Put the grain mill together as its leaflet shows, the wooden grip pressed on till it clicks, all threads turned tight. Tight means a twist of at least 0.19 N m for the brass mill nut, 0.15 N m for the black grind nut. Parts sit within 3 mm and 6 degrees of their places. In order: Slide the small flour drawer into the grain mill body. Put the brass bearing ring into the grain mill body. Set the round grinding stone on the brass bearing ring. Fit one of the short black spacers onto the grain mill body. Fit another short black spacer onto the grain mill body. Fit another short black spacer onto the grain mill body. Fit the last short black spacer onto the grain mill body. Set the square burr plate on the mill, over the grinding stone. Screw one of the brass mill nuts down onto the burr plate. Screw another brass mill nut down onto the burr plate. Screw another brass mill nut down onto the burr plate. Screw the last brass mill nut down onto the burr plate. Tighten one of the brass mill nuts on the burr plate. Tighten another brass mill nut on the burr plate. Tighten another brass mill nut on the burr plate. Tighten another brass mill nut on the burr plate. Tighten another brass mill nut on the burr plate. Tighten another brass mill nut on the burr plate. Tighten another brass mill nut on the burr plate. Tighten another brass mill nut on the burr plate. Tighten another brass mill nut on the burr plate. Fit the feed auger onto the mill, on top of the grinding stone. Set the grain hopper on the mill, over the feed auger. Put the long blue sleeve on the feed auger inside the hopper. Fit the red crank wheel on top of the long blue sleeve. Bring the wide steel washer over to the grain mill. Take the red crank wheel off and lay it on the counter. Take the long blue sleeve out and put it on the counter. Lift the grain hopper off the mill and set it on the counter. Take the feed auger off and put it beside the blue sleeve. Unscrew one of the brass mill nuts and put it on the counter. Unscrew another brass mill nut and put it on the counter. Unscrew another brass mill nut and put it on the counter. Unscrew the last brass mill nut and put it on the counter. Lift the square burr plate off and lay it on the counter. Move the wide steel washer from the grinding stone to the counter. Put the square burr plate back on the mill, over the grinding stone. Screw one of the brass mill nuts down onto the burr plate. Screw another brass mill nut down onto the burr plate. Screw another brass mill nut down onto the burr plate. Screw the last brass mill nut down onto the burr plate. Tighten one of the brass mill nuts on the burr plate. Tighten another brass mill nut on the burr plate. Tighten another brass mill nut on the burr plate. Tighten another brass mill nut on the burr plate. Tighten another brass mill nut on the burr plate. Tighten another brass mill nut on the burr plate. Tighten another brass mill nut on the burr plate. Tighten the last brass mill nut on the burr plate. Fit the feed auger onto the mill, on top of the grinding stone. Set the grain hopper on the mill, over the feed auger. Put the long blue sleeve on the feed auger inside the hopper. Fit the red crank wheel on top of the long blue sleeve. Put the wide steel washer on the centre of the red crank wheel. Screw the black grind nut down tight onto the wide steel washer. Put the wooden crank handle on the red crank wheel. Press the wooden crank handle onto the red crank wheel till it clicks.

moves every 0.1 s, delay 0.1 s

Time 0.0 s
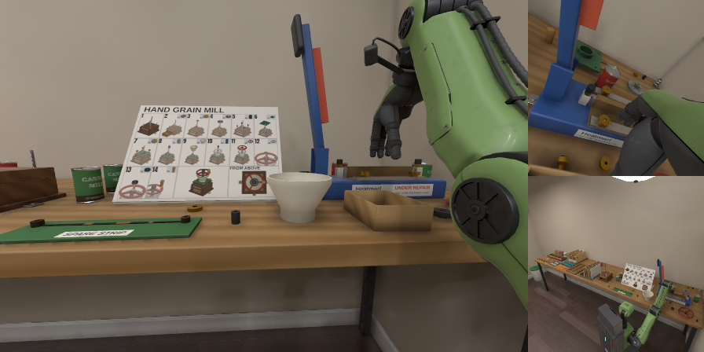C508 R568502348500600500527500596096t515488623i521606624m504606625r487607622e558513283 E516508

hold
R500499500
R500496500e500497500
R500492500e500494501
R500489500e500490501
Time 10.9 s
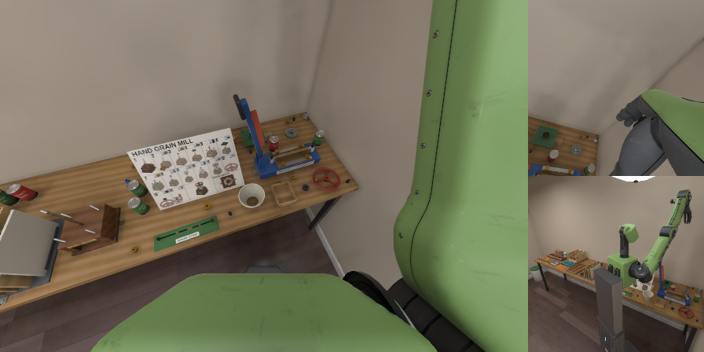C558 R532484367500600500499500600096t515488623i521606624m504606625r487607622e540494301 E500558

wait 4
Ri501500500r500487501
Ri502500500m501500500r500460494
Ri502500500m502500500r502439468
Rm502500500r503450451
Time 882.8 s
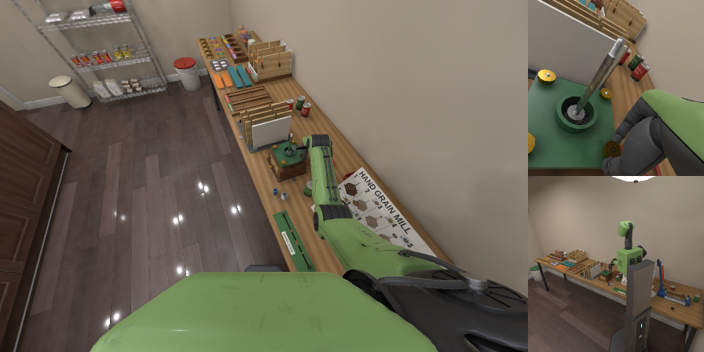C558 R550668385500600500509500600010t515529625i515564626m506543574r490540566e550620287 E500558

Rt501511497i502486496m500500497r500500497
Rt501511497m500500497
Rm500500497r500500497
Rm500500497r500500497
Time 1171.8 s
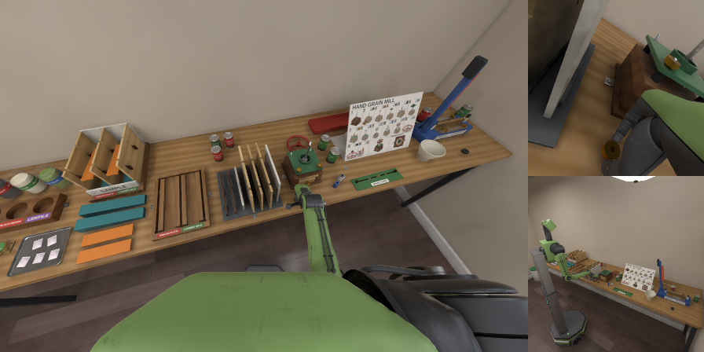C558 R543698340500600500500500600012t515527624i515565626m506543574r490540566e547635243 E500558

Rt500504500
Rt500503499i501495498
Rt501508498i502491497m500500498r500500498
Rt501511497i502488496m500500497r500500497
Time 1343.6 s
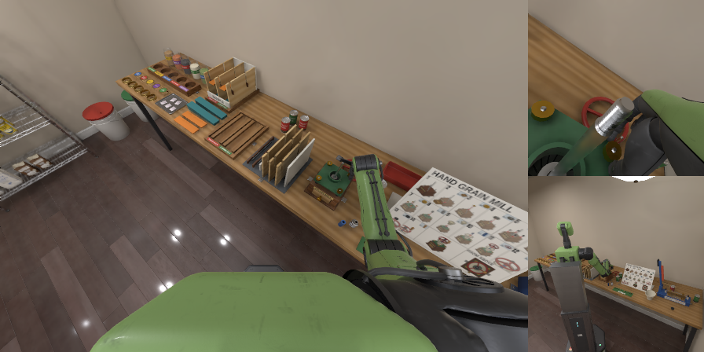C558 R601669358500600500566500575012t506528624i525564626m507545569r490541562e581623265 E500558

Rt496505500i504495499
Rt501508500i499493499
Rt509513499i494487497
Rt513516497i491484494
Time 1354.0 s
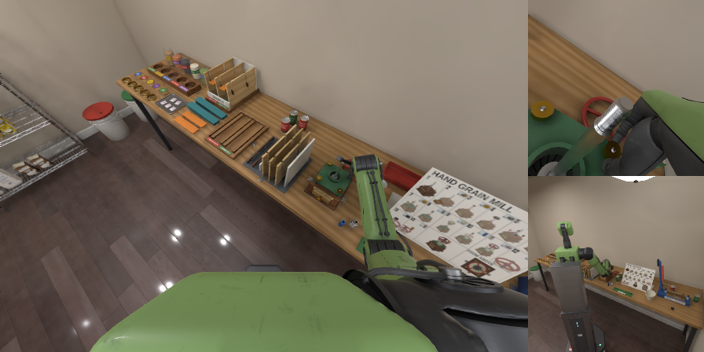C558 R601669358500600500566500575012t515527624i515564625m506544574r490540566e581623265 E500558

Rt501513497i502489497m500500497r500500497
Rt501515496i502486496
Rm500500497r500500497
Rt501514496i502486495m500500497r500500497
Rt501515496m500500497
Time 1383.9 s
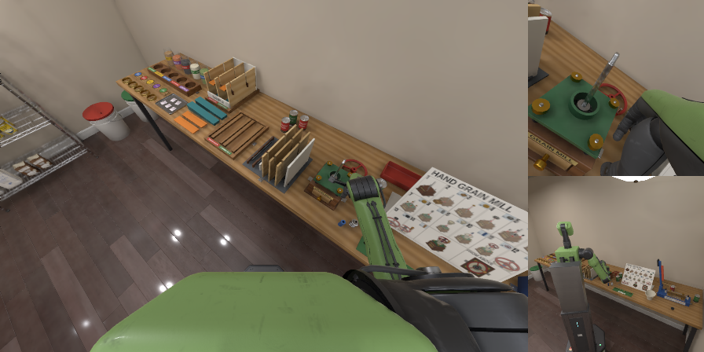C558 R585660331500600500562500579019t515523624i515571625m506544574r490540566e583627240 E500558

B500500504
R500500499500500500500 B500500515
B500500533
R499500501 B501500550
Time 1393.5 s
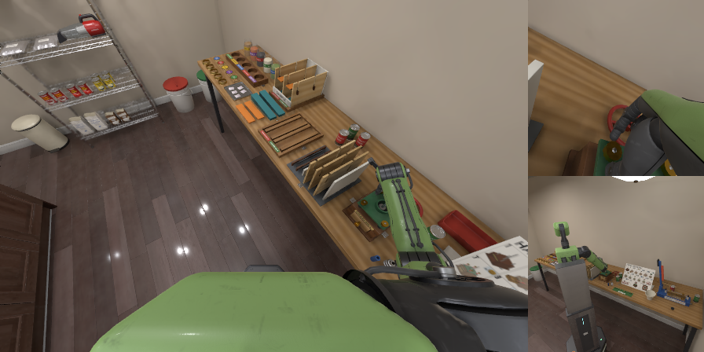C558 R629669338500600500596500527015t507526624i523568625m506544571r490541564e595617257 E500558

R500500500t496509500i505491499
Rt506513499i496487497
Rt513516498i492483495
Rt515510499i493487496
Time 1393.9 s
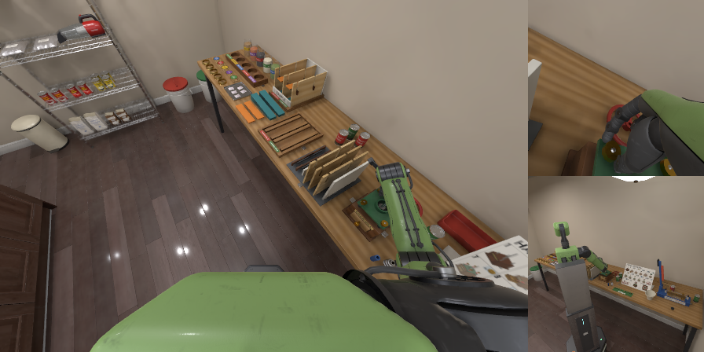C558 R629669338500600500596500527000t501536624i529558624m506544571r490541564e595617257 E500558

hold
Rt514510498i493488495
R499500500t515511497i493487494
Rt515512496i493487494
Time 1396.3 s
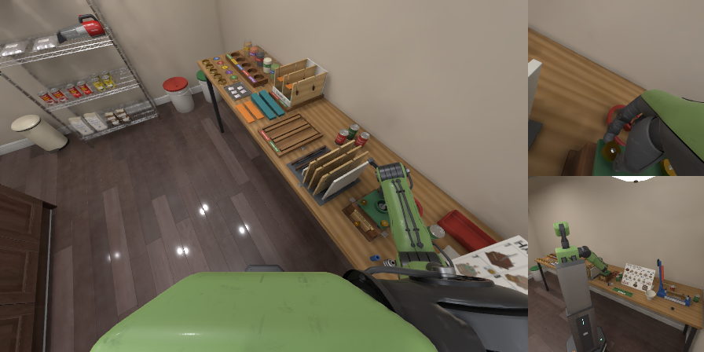C558 R629669338500600500596500527000t503536624i527559626m506544571r490541564e595617257 E500558

Rt514512496
Rt514512496i496486494
hold
hold
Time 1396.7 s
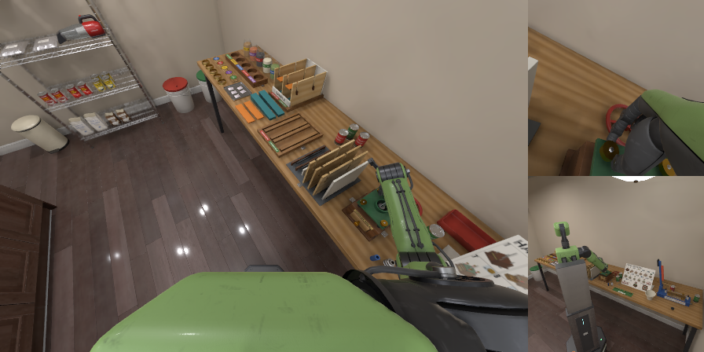C558 R630669338500600500596500527002t505535623i521561625m506544571r490541564e595617257 E500558

Rt504493501i499504500
Rt503490501i500507500
Ri501506500
Rt498497500i505502500
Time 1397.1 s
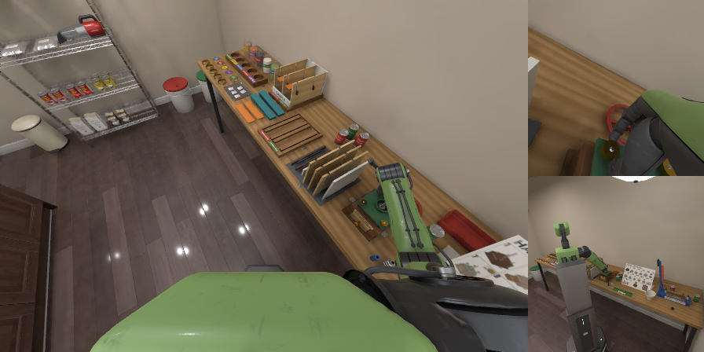C558 R629669338500600500596500527012t508528624i520566625m506544571r490541564e595617257 E500558

Rt493502500i508498500
Rt490505500i509495500
Rt493507500i507493500
Rt500509500i501491499
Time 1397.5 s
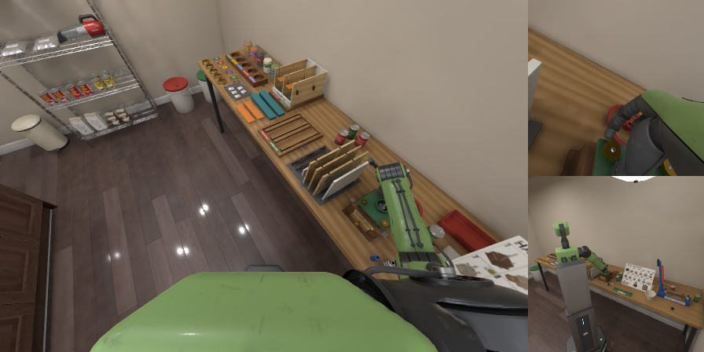C558 R629669338500600500596500527010t500529624i530564625m506544571r490541564e595617257 E500558

Rt508513499i494487497
Rt513516498i491484494
Rt515509499i493487495
hold
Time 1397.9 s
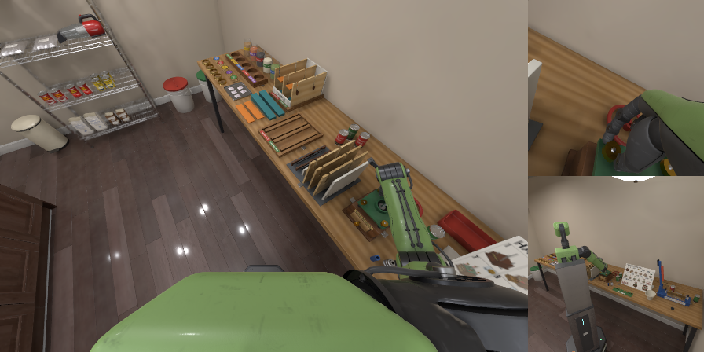C558 R629669338500600500596500527000t502537624i528557625m506544571r490541564e595617256 E500558

Ri494488496
Ri494488495
Ri493487495
Rt514510498i494487494
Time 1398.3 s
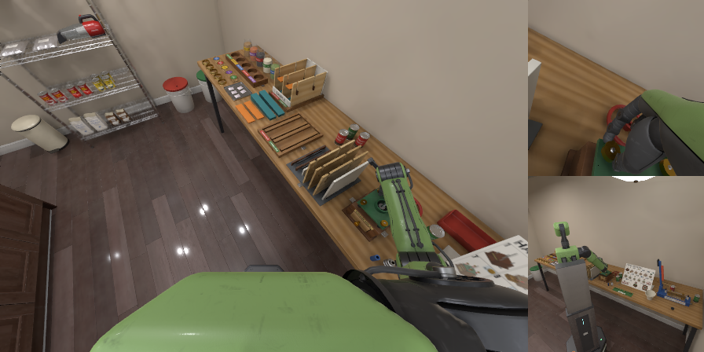C558 R629669338500600500596500527000t503536624i527559626m506544571r490541564e595617257 E500558

hold
Rt513511497
Ri496487495
Rt500496500i500501500
Rt498494500i502504500
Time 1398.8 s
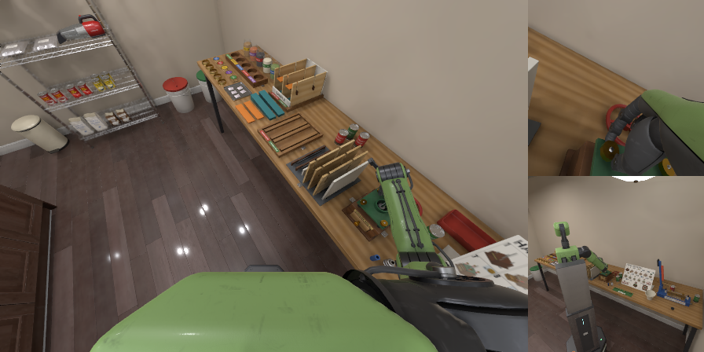C558 R629669338500600500596500527001t505535624i524560625m506544571r490541564e595617257 E500558

Rt497493501i503504500
Rt497496501i503502500
Rt496500500i503500500
Rt496503500i504498500
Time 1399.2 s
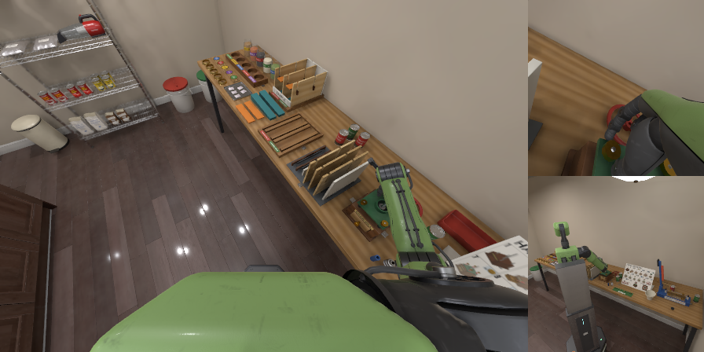C558 R629669338500600500596500527010t501529625i528564625m506544571r490541564e595617257 E500558

Rt496504500i503497500
Rt500505500i500495499
Rt507510499i495490497
Rt513515498i492485495
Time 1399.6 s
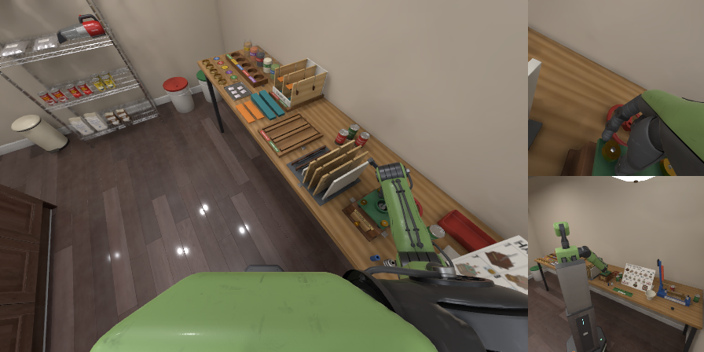C558 R629669338500600500596500527001t500535625i530559625m506544571r490541564e595617257 E500558

Rt513515497i492484494
Rt514508499i494488496
hold
hold
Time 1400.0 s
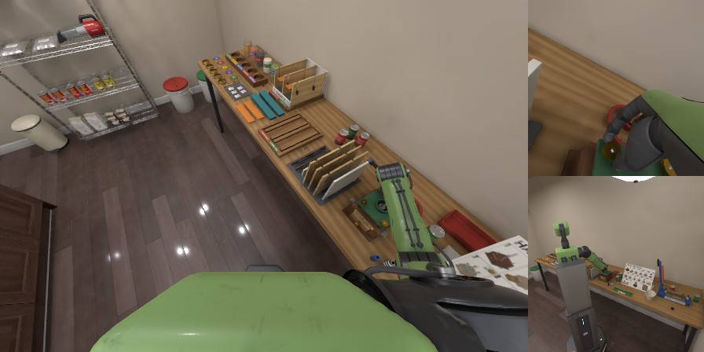C558 R629669338500600500596500527000t502537624i528559625m506544571r490541564e595617257 E500558

hold
Rt512509499
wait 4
Rt505509498i496489496
Rt498501500i501497499
Rt494496500i504503500
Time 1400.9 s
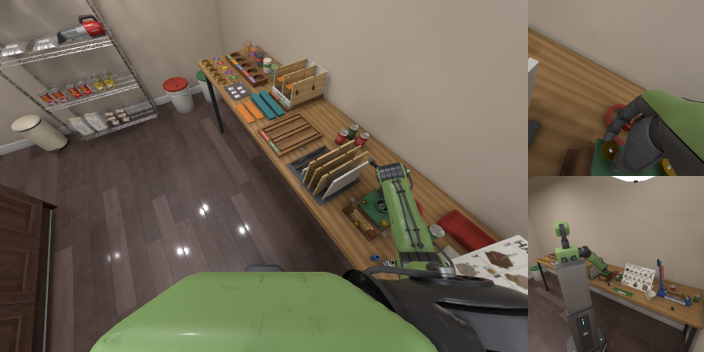C558 R629669338500600500596500527000t504536624i527559625m506544571r490541564e595617257 E500558

Rt497494500i502504500
Rt503492500i496507500
Rt510492500i489507500
Rt513493500i487505500
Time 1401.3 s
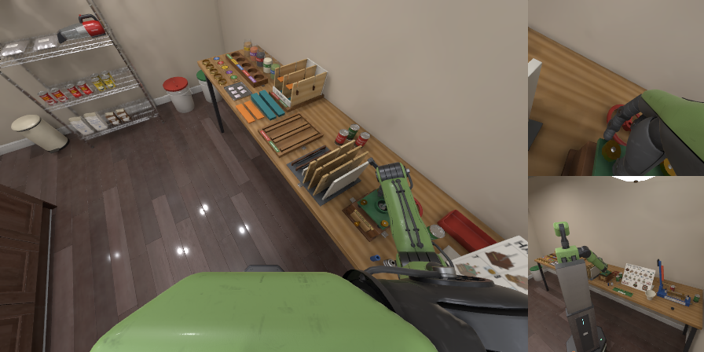C558 R629669338500600500596500527010t502530625i527565625m506544571r490541564e595617257 E500558

Rt499501500i502499500
Rt500501500i501500500m500500501r500500501
Rt505499500i497501500m500500503r500500502
hold
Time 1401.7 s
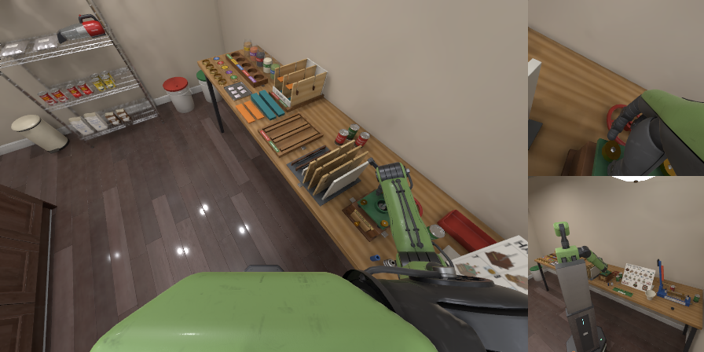C558 R629669338500600500596500527013t507527625i523567626m506544572r490541564e595617257 E500558

Rt506508500i494499500
Rt502507500i497496500
Ri499495500
Rt500500499i500494500
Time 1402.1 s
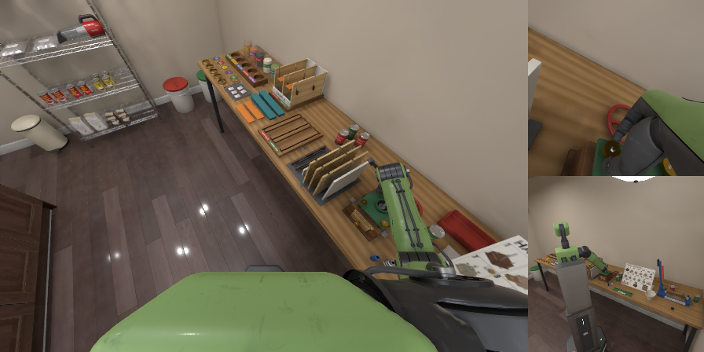C558 R629669338500600500596500527011t515529625i515566626m507544574r490541566e595617257 E500558

Rt500506498i500496499
Rt501513496i501491497m500500498r500500499
Rt502520494i502486495m500500497r500500497
Rt503522494i503484495m500500497
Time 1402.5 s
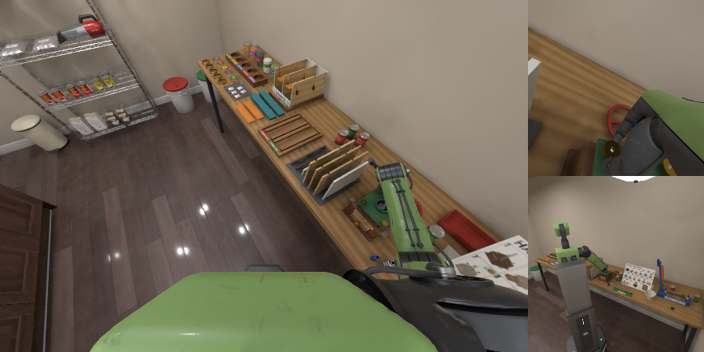C558 R629669338500600500596500527009t514530624i515564625m507544573r490541564e595617257 E500558

R500499501m500500497r500500497
Rt502519494m500500497r500500497
Rm500500497
Rm500500497r500500497
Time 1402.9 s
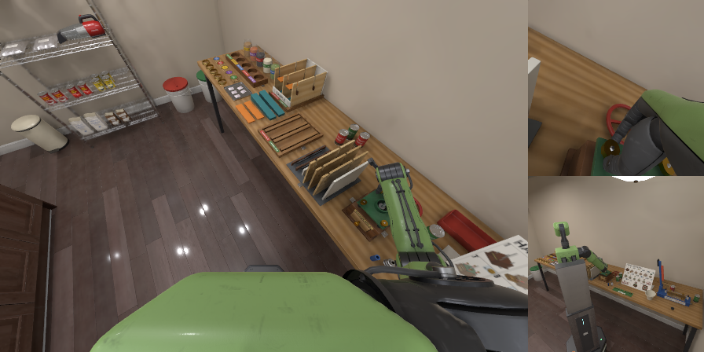C558 R629669338500600500596500527008t514531625i516564625m507544569r490541561e595617257 E500558

hold
Rt503519494m500500497r500501497
hold
Rm500500497r500501498
hold
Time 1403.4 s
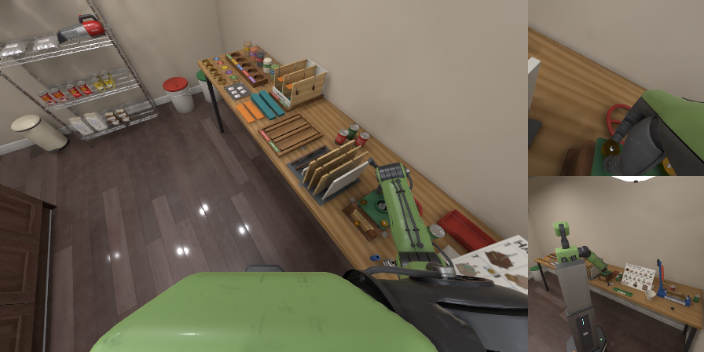C558 R629669338500600500596500527008t514531625i516564625m507544566r490541557e595617257 E500558

hold
Rm500501499r500501499
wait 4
Rt501509497i501491497m500500501r500500501
Rt500496500i500504500m500500502r500499502
Rt498496500i502505500m500500503r500499503
Rt494498500i507503500m500500503
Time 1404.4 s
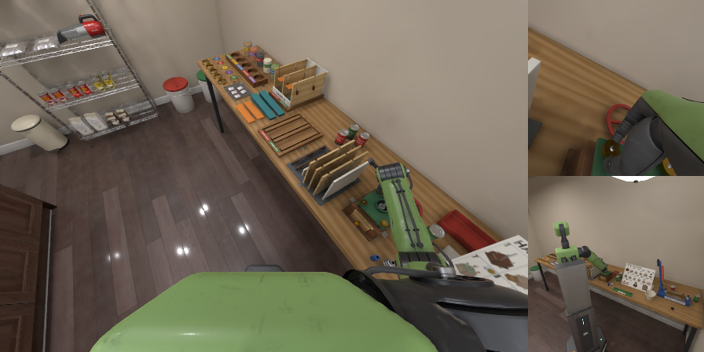C558 R629669338500600500596500527010t514530625i515565625m507545564r490543557e595617257 E500558

Rt488503500i511498500r500500502
Rt487507500i513493500m500500502
Rt491508500i508492500r500500502
Rt501511500i501490499m500500502
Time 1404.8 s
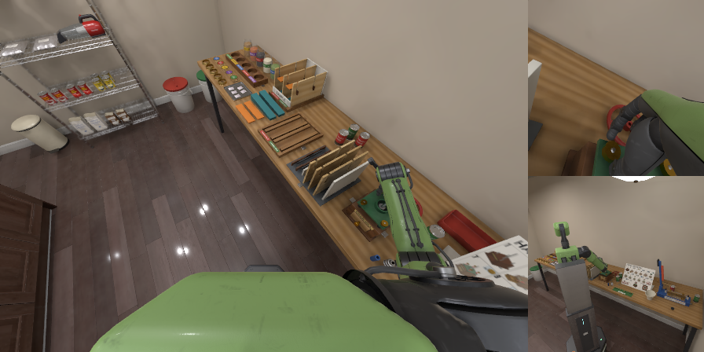C558 R629669338500600500596500527010t503530625i527565625m507545567r490542559e595617257 E500558

Rt510515498i494486496
Rt514517497i491484494
Rt516510499i493488496
hold
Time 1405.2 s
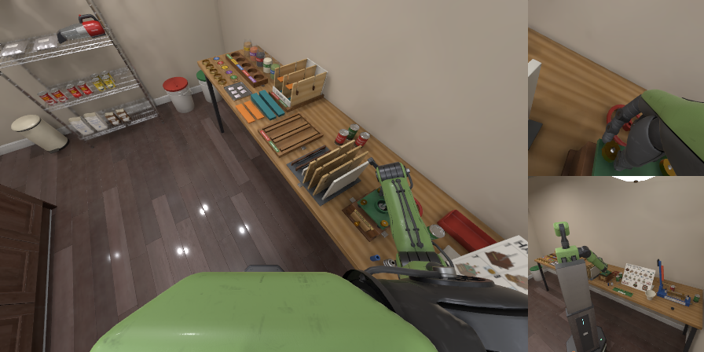C558 R629669338500600500596500527000t501538624i528558625m507545569r490542561e595617257 E500558

Rt516510498i494487495r500500501
Rt515512497i494486494m500500501
Rt515513495i494486493
Rt515514494i495485493
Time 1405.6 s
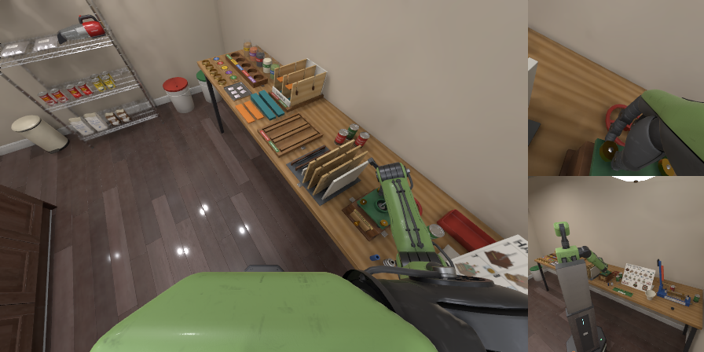C558 R629669338500600500596500527001t505536625i524560626m507545569r490542561e595617257 E500558

hold
Rt515515495
Rt514515495i500485495
Rt507493501i498505501
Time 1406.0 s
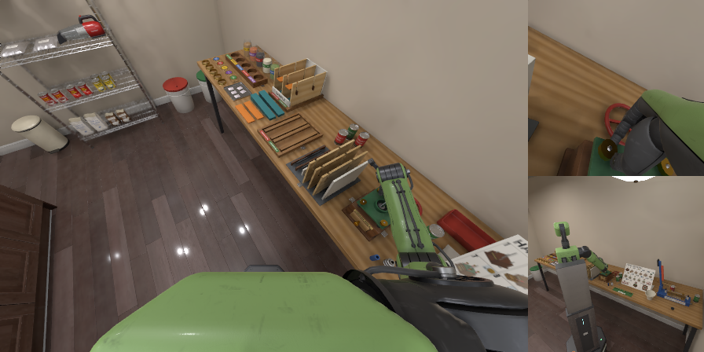C558 R630670337500600499596500527000t508537623i517560624m507545570r490542562e595617257 E500558

Rt507490501i498508501
R497498506t507490502i499509501
Rt501496501i503505500
Rt491501500i510500500
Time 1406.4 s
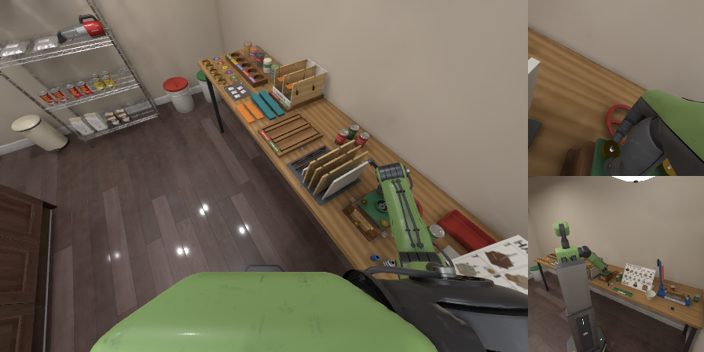C558 R629669338500600500596500527013t514528625i515567625m507545570r490542562e595617257 E500558

Rt485506500i513495500
R501500498t487508500i512493500
R500500499t496510499i505491499
Rt507514499i497487497
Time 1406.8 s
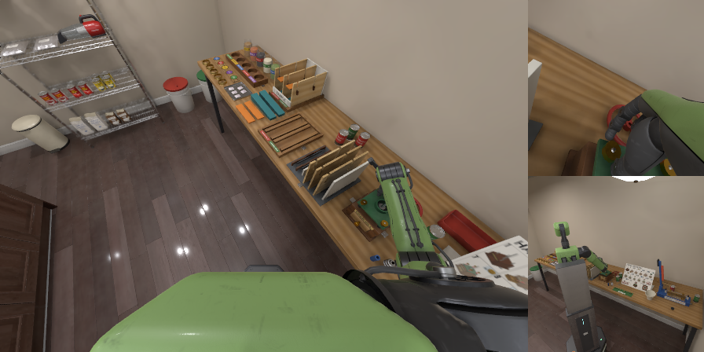C558 R629669338500600500596500527009t501531625i529564626m507545570r490542562e595617257 E500558

R499500501t514516498i492483495
Rt515510499i492487496
Rt515509499
Rt515510498i493487495
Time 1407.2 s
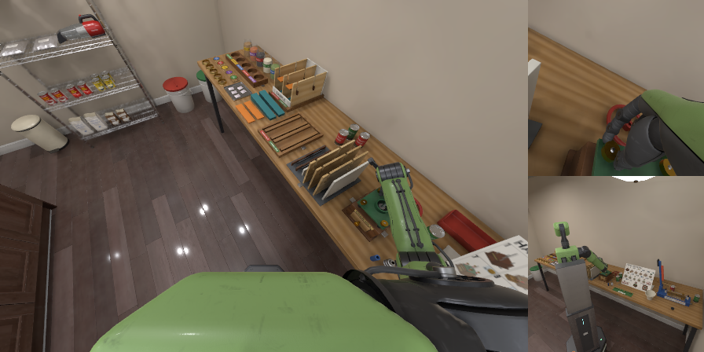C558 R629669338500600500596500527000t503538625i527559626m507545570r490542562e595617257 E500558

Rt515511497i495487494
Rt515512496i495486494
Rt515513495i495485493
Rt515514495
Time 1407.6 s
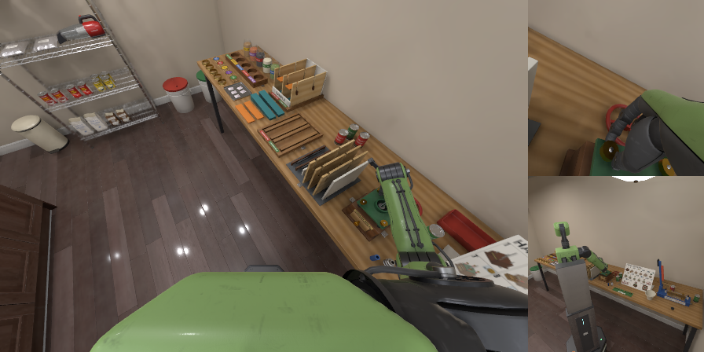C558 R629669338500600500596500527001t505537624i524560626m507545570r490542562e595617257 E500558

Rt515514495i496484494
Ri498484494
Rt510495501i497503500
R497498505t508491502i499507501
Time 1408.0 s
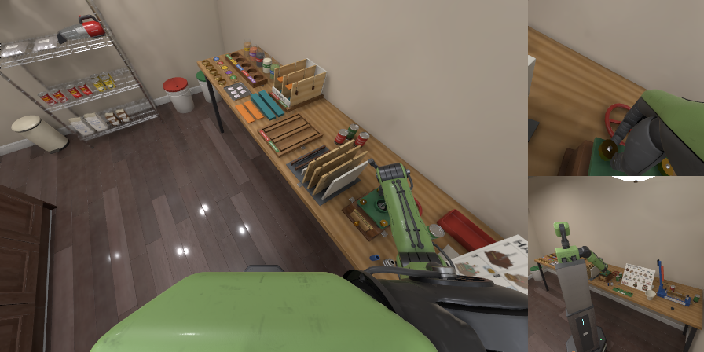C558 R630670337500600499596500527000t508538623i516559625m507545570r490542562e595617257 E500558

Rt507489502i499509501
Rt504494500i502506500
Rt494500500i508501500
Rt487504500i513496500
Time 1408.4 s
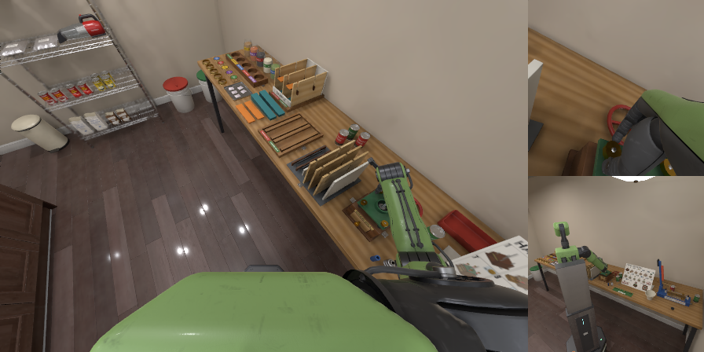C558 R629669338500600500596500527015t514527625i516568625m507545570r490542562e595617256 E500558

Rt486508500i513493500
R500500499t492509500i508492500
R500500500t502512499i499489498
Rt511515498i493485495
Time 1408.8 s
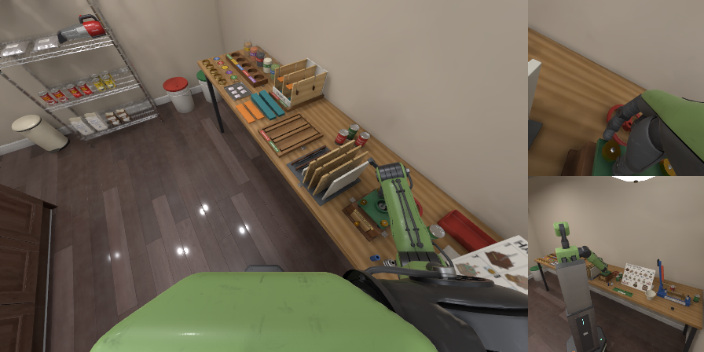C558 R629669338500600500596500527005t500533625i530562626m507545570r490542562e595617257 E500558

Rt514516497i491483494
Rt516509499i493487495
Rt515509499
Rt515510498i494487495
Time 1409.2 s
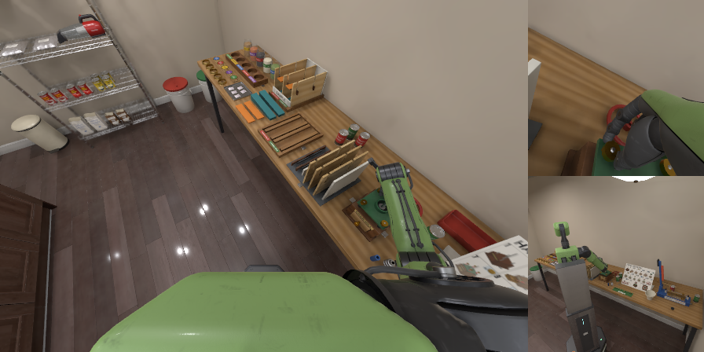C558 R629669338500600500596500527000t502538625i527559626m507545570r490542562e595617257 E500558

hold
Rt514512497
R497499502t514513496i496487494
Ri495487494
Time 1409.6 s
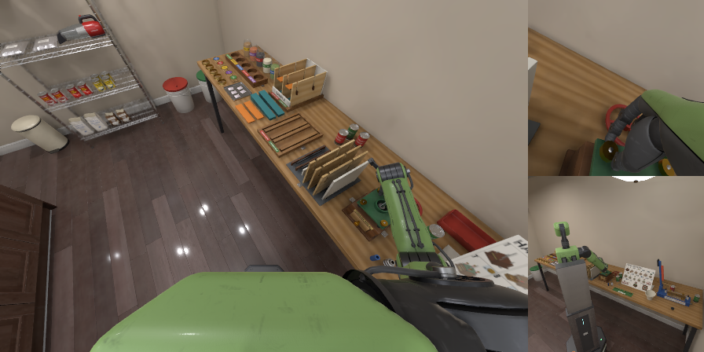C558 R630669338500600500596500527001t505536625i525560626m507545570r490542562e595617257 E500558

Rt514513496
hold
Rt503495501i501503500
Rt501492501i502505500
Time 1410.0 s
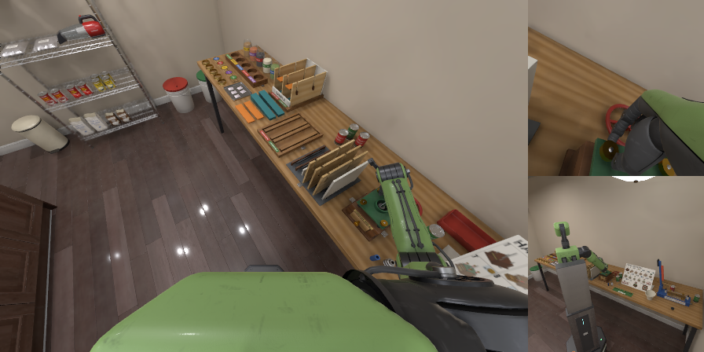C558 R629670338500600500596500527001t505536624i521561625m507545570r490542562e595617257 E500558

Rt501493501i503505500
Rt498497500i504502500
Rt495502500i506498500
Rt493505500i507495500
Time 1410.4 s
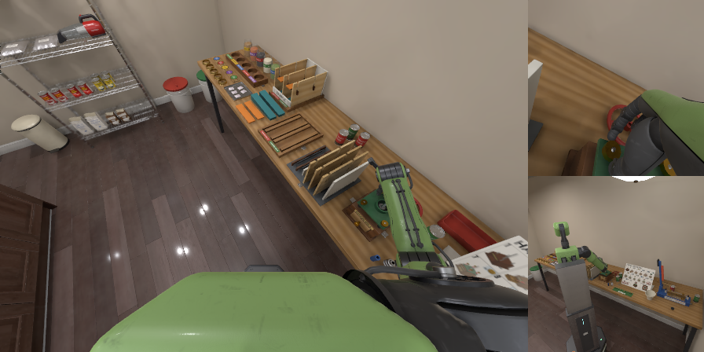C558 R629669338500600500596500527011t505529625i524566625m507545570r490542562e595617257 E500558

Rt495506500i505494500
R500500500t502508500i500492499
Rt510513499i494488497
Rt514516498i491484495
